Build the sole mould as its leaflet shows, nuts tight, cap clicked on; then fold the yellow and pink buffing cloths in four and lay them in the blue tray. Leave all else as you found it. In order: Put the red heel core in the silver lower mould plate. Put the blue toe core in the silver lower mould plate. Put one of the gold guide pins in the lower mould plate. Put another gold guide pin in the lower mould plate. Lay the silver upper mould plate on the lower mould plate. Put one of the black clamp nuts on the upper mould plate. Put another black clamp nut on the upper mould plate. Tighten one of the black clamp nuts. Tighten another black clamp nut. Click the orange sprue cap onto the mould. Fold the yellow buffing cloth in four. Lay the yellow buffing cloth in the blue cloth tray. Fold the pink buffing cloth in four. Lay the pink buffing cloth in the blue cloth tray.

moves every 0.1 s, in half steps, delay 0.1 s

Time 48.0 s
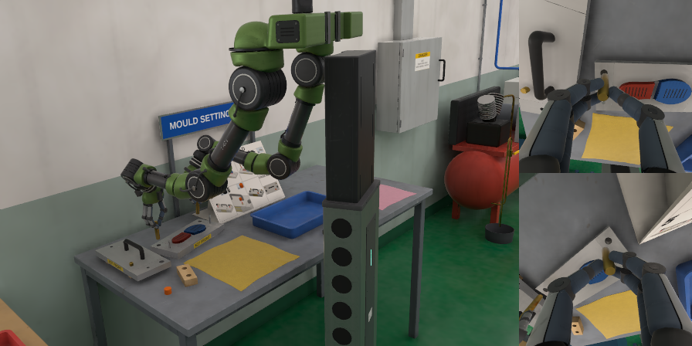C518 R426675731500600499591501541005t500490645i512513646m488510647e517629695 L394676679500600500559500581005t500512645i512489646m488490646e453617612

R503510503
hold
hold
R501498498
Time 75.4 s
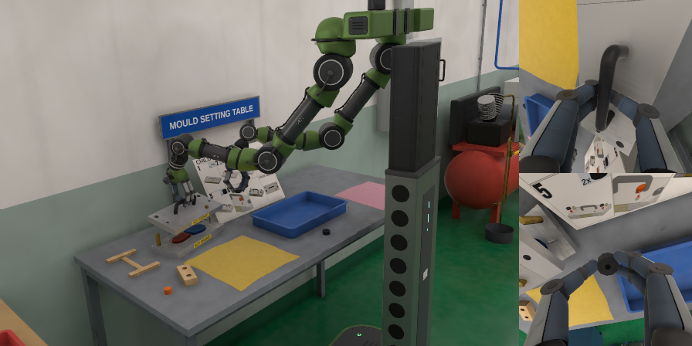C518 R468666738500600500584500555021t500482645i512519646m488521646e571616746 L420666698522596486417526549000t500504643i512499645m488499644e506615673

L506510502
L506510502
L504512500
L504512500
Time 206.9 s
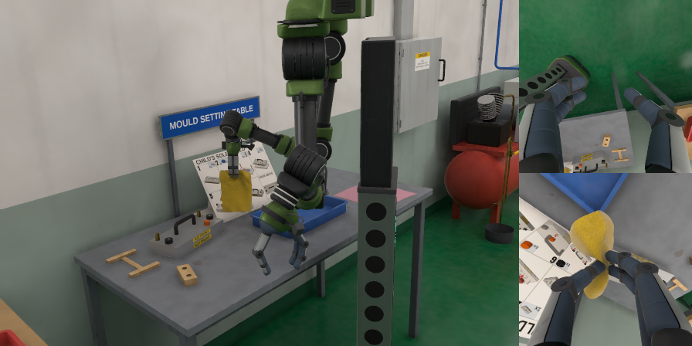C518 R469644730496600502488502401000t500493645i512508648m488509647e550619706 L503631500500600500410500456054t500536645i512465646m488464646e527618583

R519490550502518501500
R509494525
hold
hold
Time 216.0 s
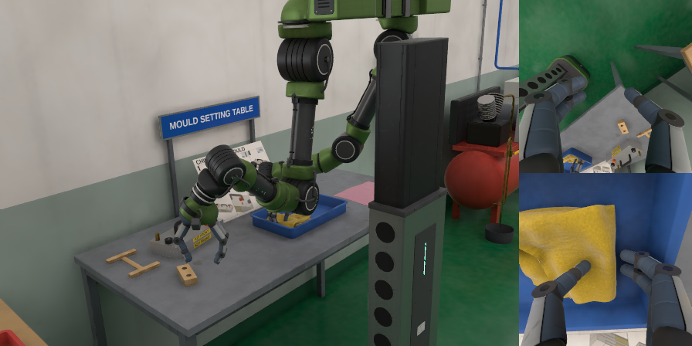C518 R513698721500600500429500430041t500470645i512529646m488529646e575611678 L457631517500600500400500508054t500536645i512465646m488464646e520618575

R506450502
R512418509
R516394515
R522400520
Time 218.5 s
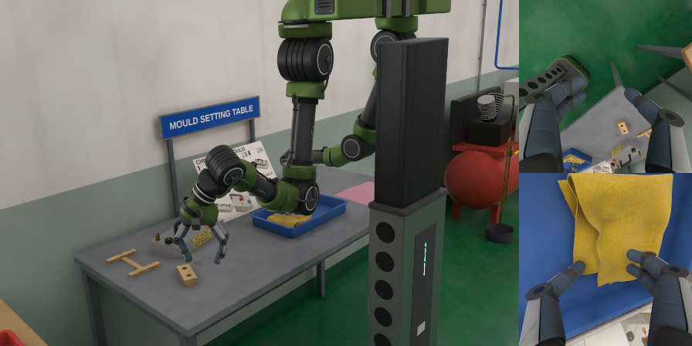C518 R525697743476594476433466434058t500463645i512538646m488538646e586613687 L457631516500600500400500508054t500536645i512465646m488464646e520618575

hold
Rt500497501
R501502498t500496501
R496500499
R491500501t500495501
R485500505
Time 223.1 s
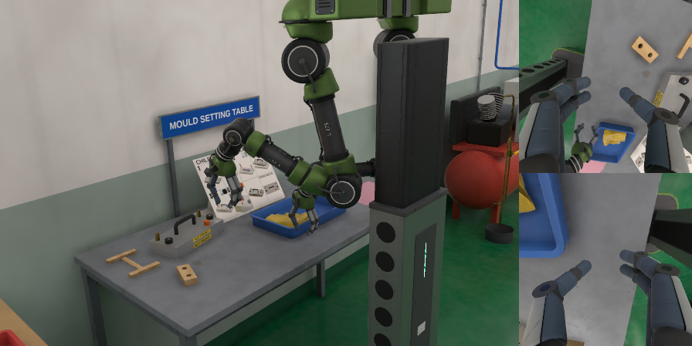C518 R532687674500600500577500436040t500471645i512528647m488528647e631617665 L468635619499600498423501564040t500529645i512471647m488472647e554615580

L553584599498534506500
L555604578499532504500
L554620554503524499500
L552630538506518496500
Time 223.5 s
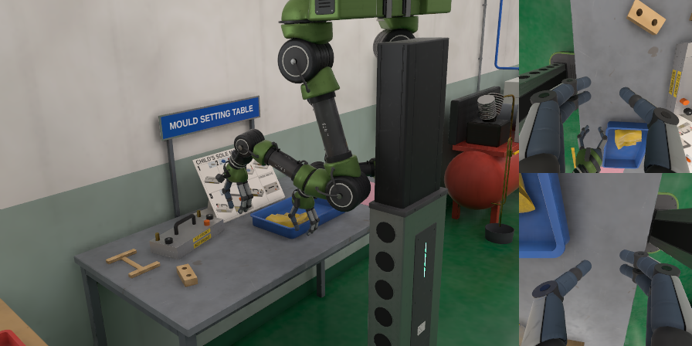C518 R532688674500600500577500436040t500471645i512528647m488528647e631617664 L476649631497600497434500575040t500529645i512471647m488472647e555613569

L551636529507516494500
L551638524504518495500
L549634522503520497500
L548628521503520499500
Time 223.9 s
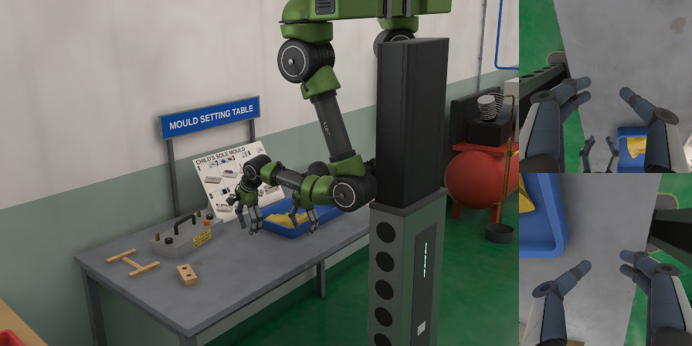C518 R532687674500600500576500436040t500471645i512528647m488528647e631617664 L484671636500600499442501582040t500529645i512471647m488472647e557611563

L538606517502518501500
L531582514502514501500
L519548507
hold
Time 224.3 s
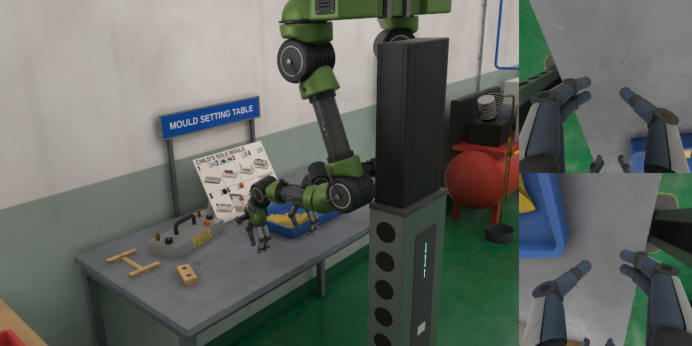C518 R532687674500600500576500436040t500471645i512528647m488528647e631617664 L489687638500600500450500586040t500529645i512471647m488472647e554611561

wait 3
L500500500
hold
R498500499
hold
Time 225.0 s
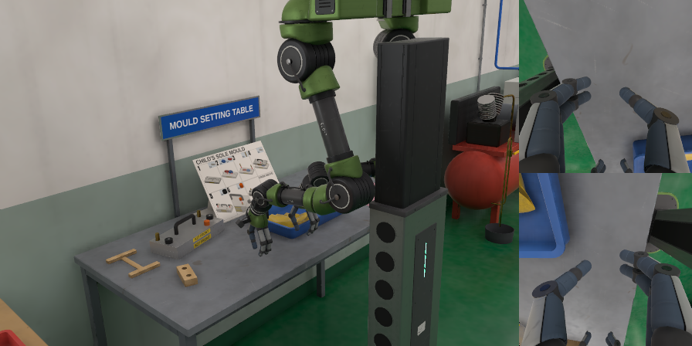C518 R532688674500600500576500436040t500471645i512528647m488528647e630617664 L489688639500600500450500586040t500529645i512471647m488472647e554611561

hold
hold
hold
B500497500
B500492500
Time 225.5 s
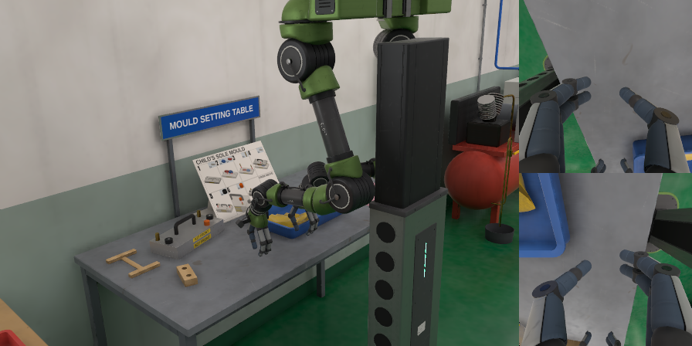C518 R532688674500600500576500436040t500471645i512528647m488528647e630617665 L490688639500600500450500586040t500529645i512471647m488472647e554611561

B499486500
B499480500
B499474500
R506500502500500500500 B499469500
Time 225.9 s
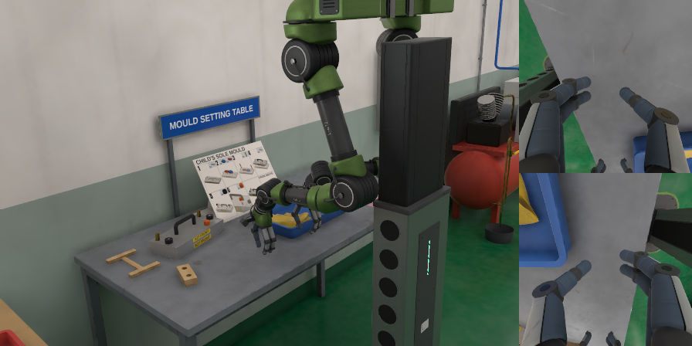C518 R538688679500600500576500436040t500471645i512528647m488528647e637617670 L495688644500600500450500587040t500529645i512471647m488472647e560611566

B499464500
B499459499
B499454499
B498450500
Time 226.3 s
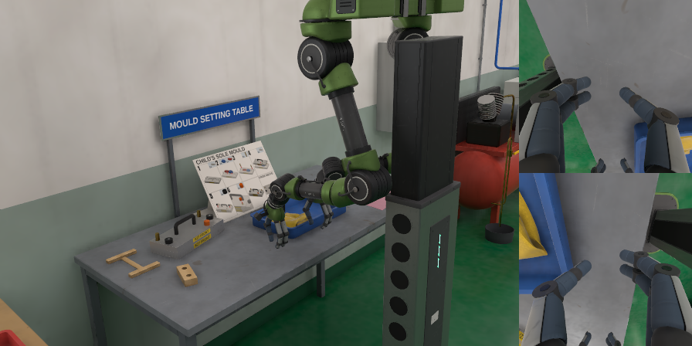C518 R550688691500600500576500435040t500471645i512528647m488528647e649617681 L508688655500600500450500587040t500529645i512471647m488472647e573611578

B498446500
B498442500
B498439499
B498436499
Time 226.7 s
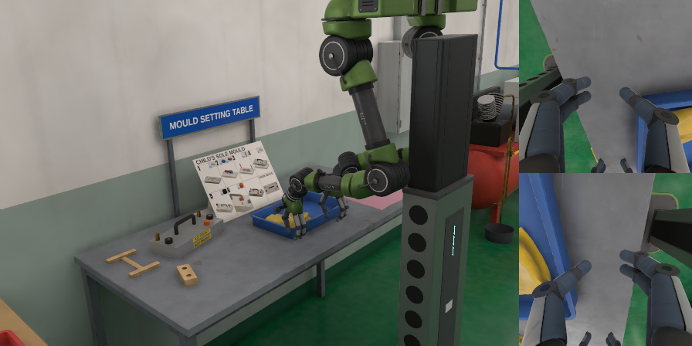C518 R569688707500600500576500435040t500471645i512528647m488528647e668617697 L527688671500600500450500587040t500529645i512471647m488472647e592611594

B498433499
B498431500
B497430500
B497429499
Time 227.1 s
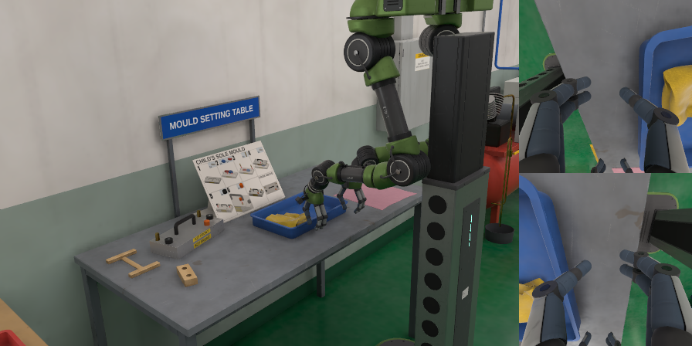C518 R591688727500600500576500435040t500471645i512528647m488528647e690617716 L549688691500600500450500587040t500529645i512471647m488472647e614611613

B497428499
B498428500
B498429500
B498430499
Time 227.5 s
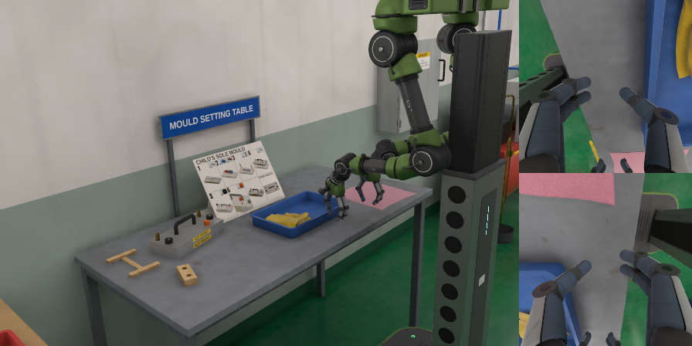C518 R615688747500600500576500435040t500471645i512528647m488528647e713617737 L573688711500600500450500587040t500529645i512471647m488472647e637611633

B497431499
B497432500
B498434500
B498437499
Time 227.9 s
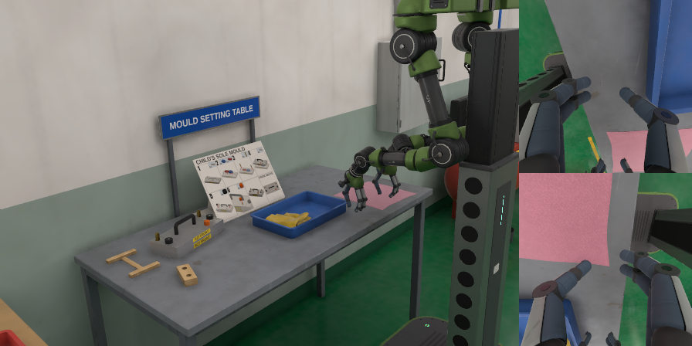C518 R637688766500600500576500435040t500471645i512528647m488528647e735617756 L595688731500600500450500587040t500529645i512471647m488472647e659611652

B498441499
B498445500
L499500497 B499448500
B498452500
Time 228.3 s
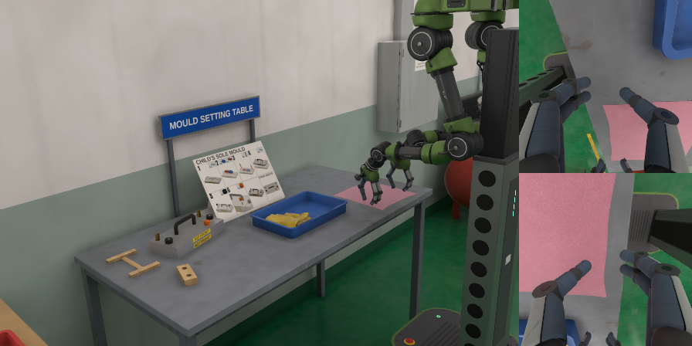C518 R656688782500600500576500435040t500471645i512528647m488528647e754617771 L613688747500600500451500587040t500529645i512471647m488472647e677611668

B498457499
B499462499
B499467500
B499472500
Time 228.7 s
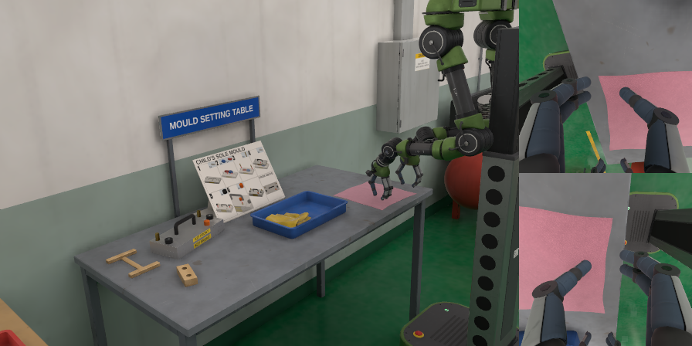C518 R669688793500600500576500435040t500471645i512528647m488528647e767617782 L626687758500600500451500587040t500529645i512471647m488472647e690611679

B499478500
B500484500
B500489500
hold
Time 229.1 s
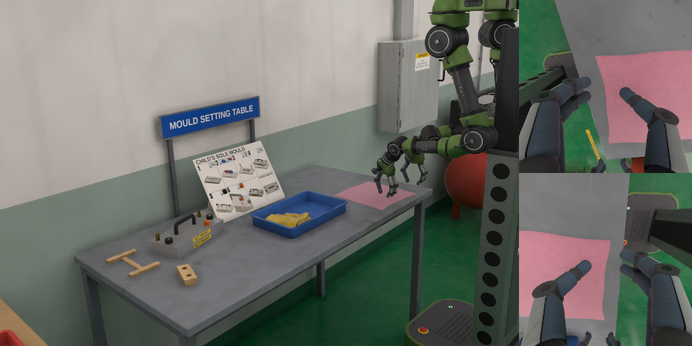C518 R674688798500600500576500435040t500471645i512528647m488528647e772617787 L632687763500600500451500587040t500529645i512471647m488472647e696611684

hold
hold
hold
hold
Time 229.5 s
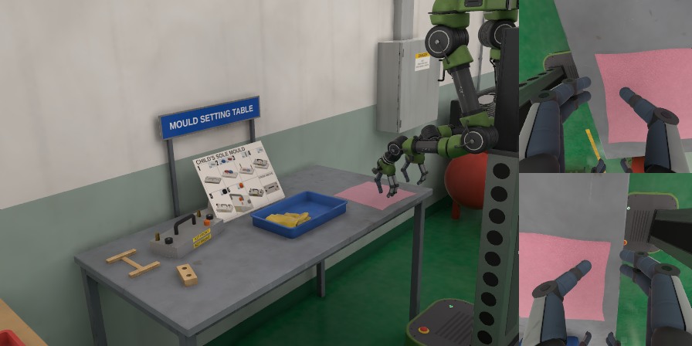C518 R674688798500600500576500435040t500471645i512528647m488528647e773617787 L632688763500600500451500587040t500529645i512471647m488472647e696611684

hold
hold
R496518499 L496518499
R491538496 L491538494
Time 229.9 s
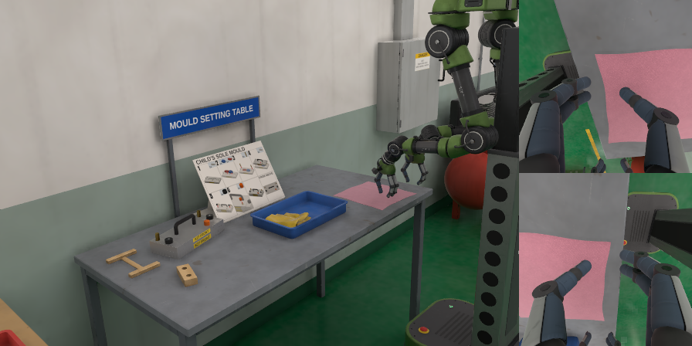C518 R674688798500600500576500435040t500471645i512528647m488528647e772617787 L632688763500600500451500587040t500529645i512471647m488472647e696611684

R485554494501502503500 L488556493502502501500
R483558493 L486560492
R487550495 L489552496
R493538497 L493538497
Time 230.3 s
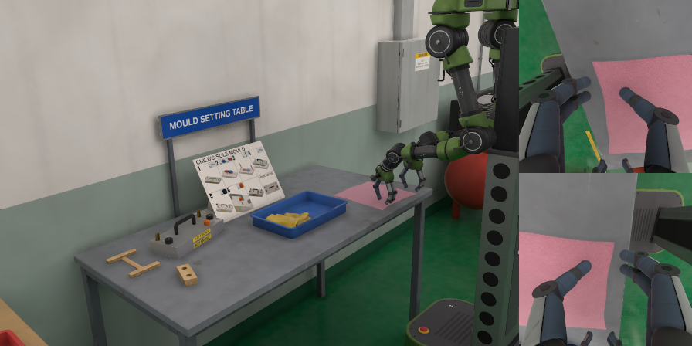C518 R671697797499600500575501434040t500471645i512528647m488528647e768618788 L629697762500600501451499587040t500529645i512471647m488472647e695613688

R496528499 L499528497
R498522499 L501522498
hold
hold
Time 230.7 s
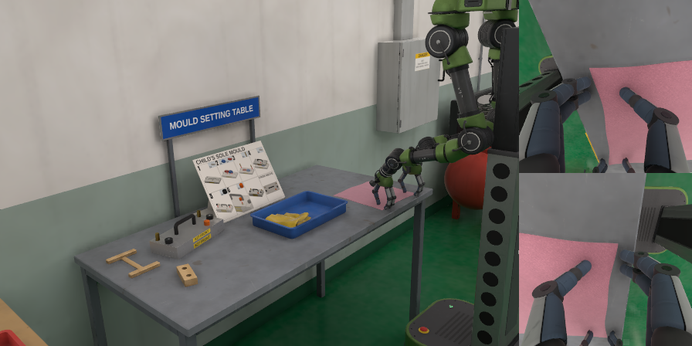C518 R671701797499600501575501434040t500471645i512528647m488528647e766618788 L629701762500600501451499587041t500529645i512471647m488472647e694613689

hold
hold
R499502502t500505500i500495500m500495500 L501502503t500495500i500505500m500505500
R498502506 L500500506
R497500507t500505500 L499500508
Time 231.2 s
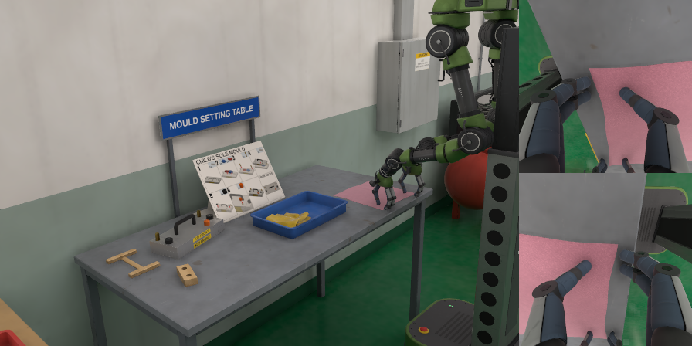C518 R671701797499600500575501434038t500473646i512528647m488527647e766618787 L629701762500600501451499587038t500528645i512472647m488473647e694613689

R494502509t500505500i500495500m500495500 L496500509t500495500i500505500m500505500
R494502509t500505500i500495500m500495500 L496500509t500495500i500505500m500505500
R493502508t500505500i500495500m500495500 L496500509t500495500i500505500m500505500
R493502506t500505500i500494500m500495500 L496500509t500495500i500506500m500505500
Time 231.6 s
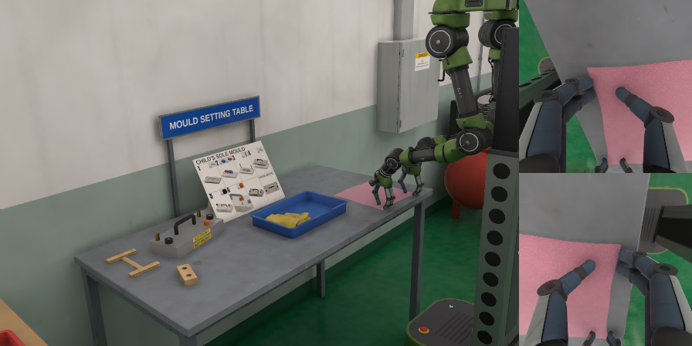C518 R670701798499600500575501434028t500478646i512527647m488521647e765618787 L629701763500600501451499587027t500522645i512476647m488479647e693614690

R493502506t500505500m500495500 L496500509t500495500i500506500m500505500
R493502508t500505500i500493499m500495500 L496500509t500495500i500506500m500505500
R493502508t500505500i500493499m500495500 L496500509t500495500i500506500m500505500
R493500508t500505500i500493499m500495500 L496500509t500495500i500506500m500505500
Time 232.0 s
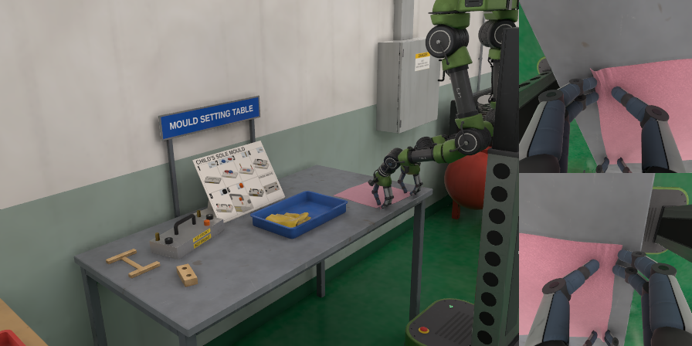C518 R669701799499600500575501434018t500484645i512523647m488515647e764618787 L628701764500600501451499587016t500516645i512481647m488485647e692614690

R493500506t500505500i500495500m500495500 L497498507t500495500i500506499m500505500
R495498507t500504500i500495500m500495500 L495498507t500495500i500506499m500505500
R496498505t500505500i500495500m500494500 L495498507t500495500i500506500m500505500
R497498503t500505500i500495500m500493499 L498498506t500495500i500505500m500505500
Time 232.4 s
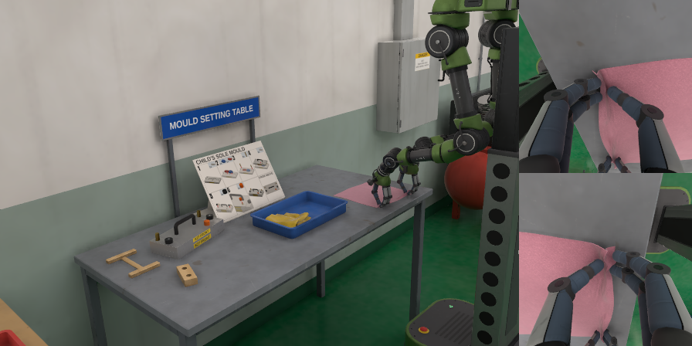C518 R668701800499600500575501434007t500490645i512517647m488512647e764618787 L627701766500600501451499587004t500510645i512487646m488490647e691614691

Rt500505500i500495500m500493499 Lt500495500i500505500m500505500
R500498500t500505500i500495500m500494499 L502498501t500495500i500506500m500506500
Rt500506500i500494500m500494500 Lt500494500i500506500m500506500
Ri500493499m500493499 Lt500496499i500506499m500507499
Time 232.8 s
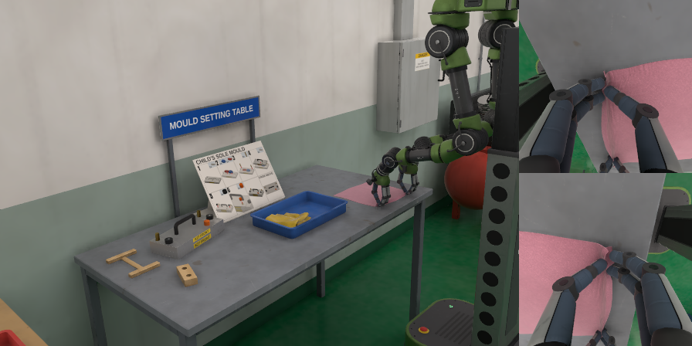C518 R667701801499600500575501434000t500494646i512513647m488507648e763618787 L627701766500600501451499587000t500507647i512491647m488493648e691615691

Rt500502499i500493499m500497499 Lt500498498i500508499m500504498
Ri500494499 Lt500490496i500507497m500509496
Ri500494500 Lt500479489i500515493m500517492
Ri500494500 Lt500469481i500522487m500524486
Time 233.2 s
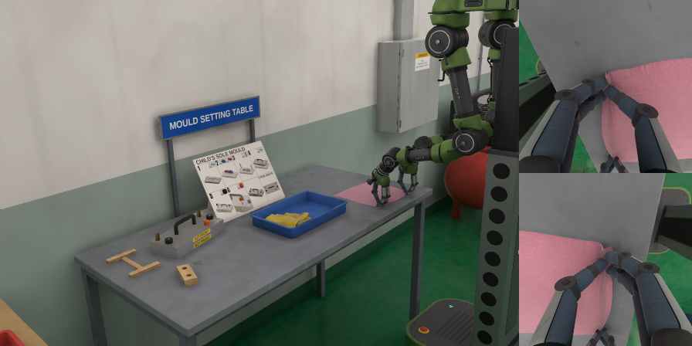C518 R667701801499600500575501434000t500493647i512507647m488507648e763618787 L627701766500600501451499587000t500507647i512494648m488495648e691615691

Ri500494500 Lt500468478i500524485m500527484
Rt500509496i500494497m500492497 L501500498t500469479i500524486
Rt500521489i500486492m500483492 Lm500526485
Rt500530481i500478487m500475487
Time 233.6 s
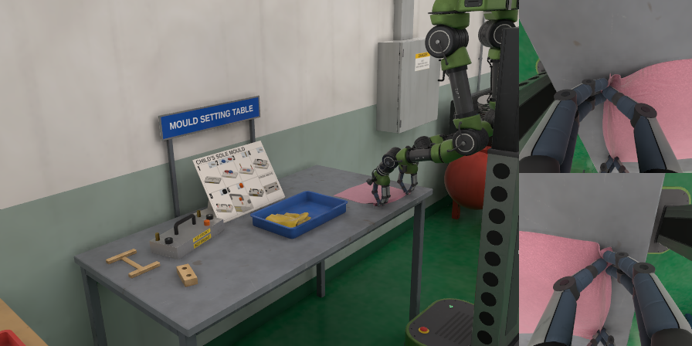C518 R667701800499600500575501434000t500493647i512505648m488506648e763618787 L627701766500600501451499587000t500504646i512495647m488495647e691615691

Rt500531479i500476486m500474485 L501500498
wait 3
R502498501
R500494500 L500496500
R499482504 L497484503
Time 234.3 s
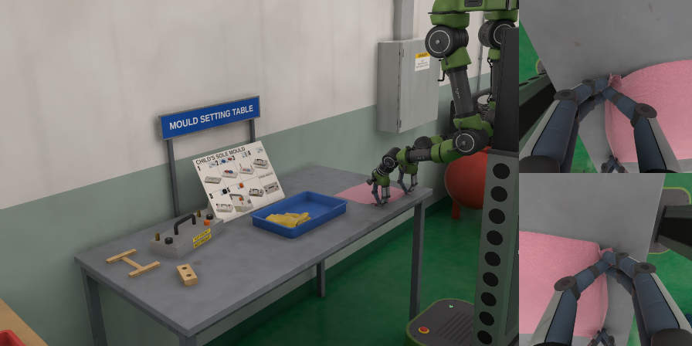C518 R667701801499600501575501434000t500496645i512504647m488505647e763618787 L627701766500600501451499587000t500504646i512495647m488495647e691615691

R493470506499500497500 L493470508498500499500
R485458516 L486458518
R478454523 L479452526
R477456525 L477456530
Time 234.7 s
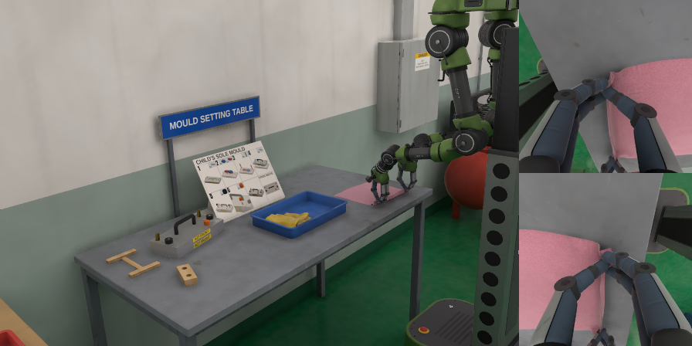C518 R666696802500600500575500434000t500496645i512504647m488505647e762619787 L625696768500600500451500587000t500504646i512495647m488495647e690615692

R478464523 L479464526
R485476516 L486476518
R493486508 L494486509
hold
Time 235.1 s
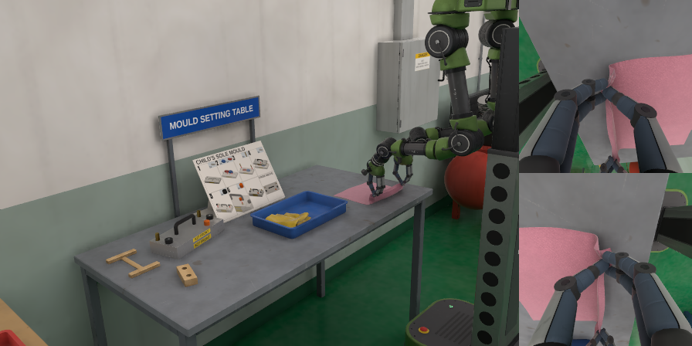C518 R662690806500600500575500434000t500496645i512504647m488505647e760619786 L622691772500600500451500587000t500504646i512495647m488495647e688616694

hold
hold
hold
R488482515 L488482515
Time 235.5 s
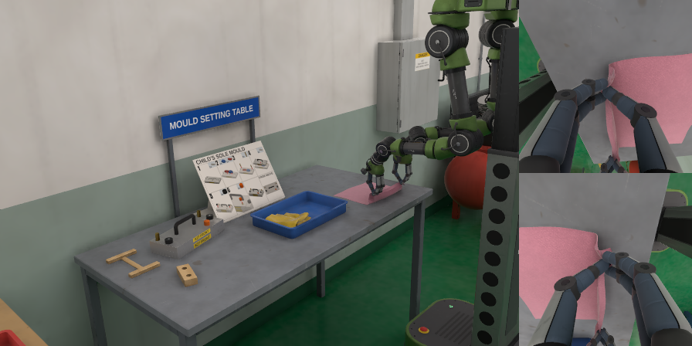C518 R662690806500600500575500434000t500496645i512504647m488505647e760619786 L622690772500600500451500587000t500504646i512495647m488495647e688616694

R475462531 L475464531
R459440548 L460442551
R450432560 L452434561
R443444572 L443440572
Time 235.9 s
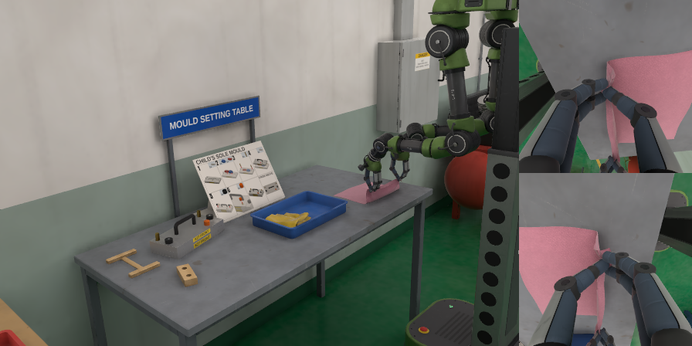C518 R658684811500600500575500434000t500496645i512504647m488505647e755619787 L618684777500600500451500587000t500504646i512495647m488495647e683617700

R436464580 L437458576
R438502581 L437496576
R439536577 L441534573
R447560567 L449560564
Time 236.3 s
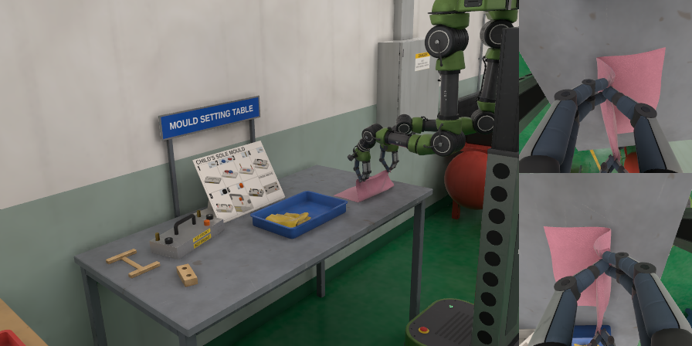C518 R647680824500600500575500434000t500496645i512504647m488505647e742618790 L607679790500600500451500587000t500504646i512495647m488495647e672619711

R456568558 L457570554
R464568546 L466570542
R472566538 L473568535
R477558530 L480560529
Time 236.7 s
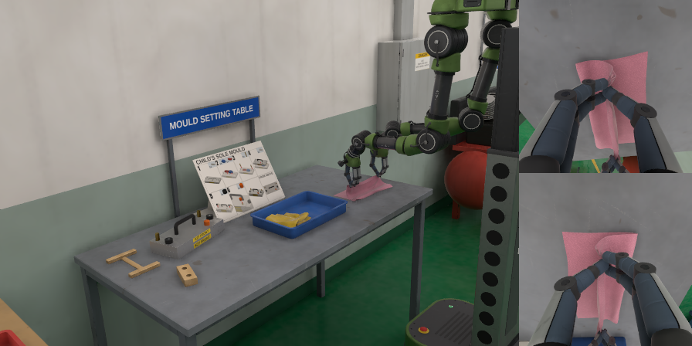C518 R639692835500600500575499434000t500496645i512504647m488505647e732616794 L599692800500600500451500587000t500504646i512495647m488495647e664618721

R482550523 L485552522
R490532515 L490534513
R495516507
hold
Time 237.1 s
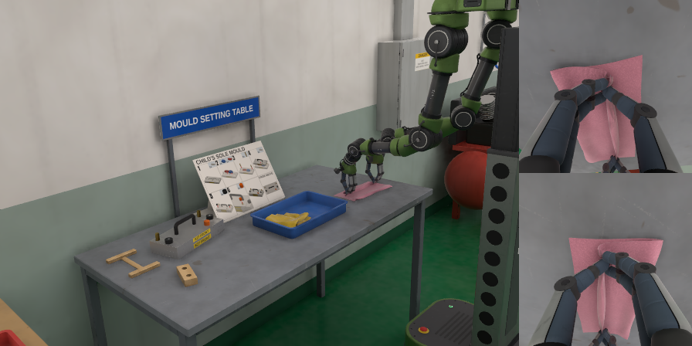C518 R636699838500600500575500434000t500496645i512504647m488505647e726615797 L597699803500600500451500587000t500504646i512495647m488495647e660618725

hold
R503500499
hold
Rt500528481i500478487m500476486 Lt500471481i500522488m500525486
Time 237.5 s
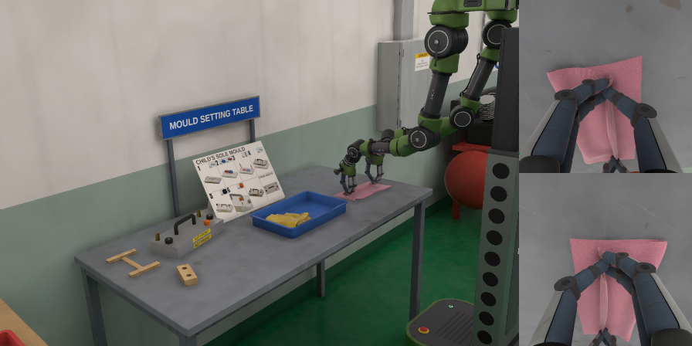C518 R637699838500600500575500434000t500496645i512504647m488505647e726615797 L597699803500600500451500587000t500504646i512495647m488495647e660618725

R499498504t500515490i500489493m500487492 Lt500485490i500509494m500511493
R496498505t500493498i500508498m500507498 L499498502t500512498i500486499m500487498
R494500509t500481501i500516500m500519500 L499500504t500528500i500477500m500479499
R492500510t500476502i500520501m500519500 L498500506t500530501i500473501m500470500
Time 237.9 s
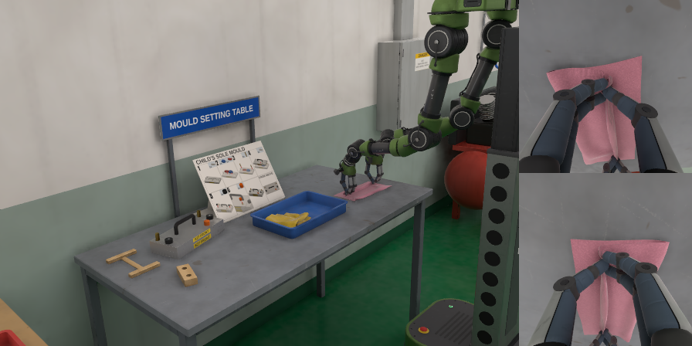C518 R636699838500600500575500434000t500494643i512507645m488507646e725615797 L597699803500600500451500587000t500508644i512491645m488491646e660618725

R491502512t500480502i500517501m500517501 L494502509t500523501i500479501
R491502512t500491500i500509500m500508500 L491500512t500510500i500489500m500487500
R490502515t500498500i500503500m500503500 L486502518t500503500m500496500
R485500522t500501500 L482500523
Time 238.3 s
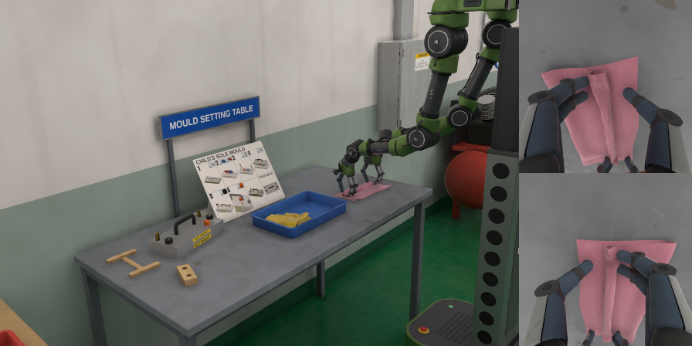C518 R634700840500600500575500434036t500473645i512525646m488525647e723614799 L596700805500600500451500587052t500535645i512467647m488466646e658617727

R481500527 L477500530
R477500532 L473500535
R471498534 L470500538
R473498535 L469498539
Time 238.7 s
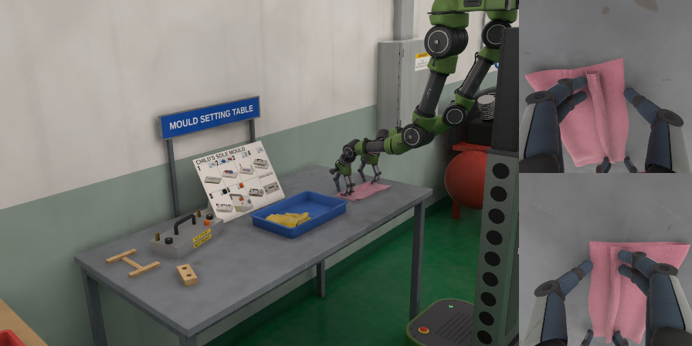C518 R631700845500600500575500434035t500474646i512525646m488525646e717611802 L592700810500600500451500587052t500535645i512466647m488466646e653615733

R473498535 L469496539
R476494533 L472494538
R479484526 L477484532
R486472520 L483472521
